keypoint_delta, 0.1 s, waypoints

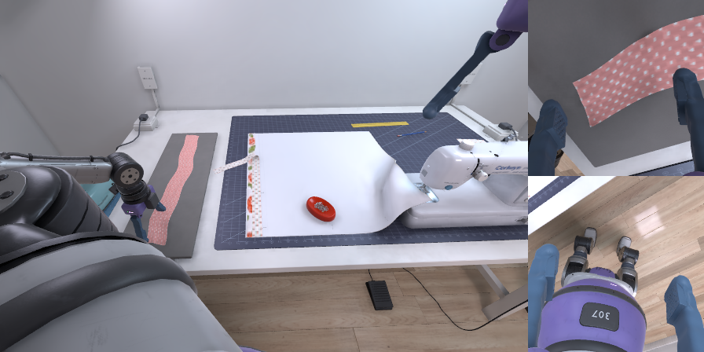R 255 126 231, 0 100 0, 73 0 -68, 100. L -337 562 418, 0 100 0, 11 0 99, 100. Camera 613, 0 67 75, 100 0 0

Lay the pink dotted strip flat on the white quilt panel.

R500500500 L500502499501500500499499500
